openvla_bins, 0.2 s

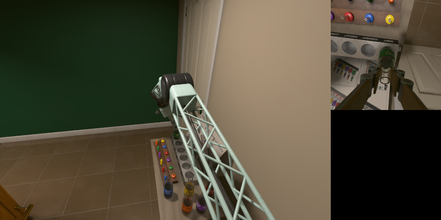R 87 133 1297, 42 74 53, -15 -52 84, 26. Base. Camera 967, 0 -85 -52

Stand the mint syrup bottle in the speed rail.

128 135 133 128 128 128 0 128 128 128
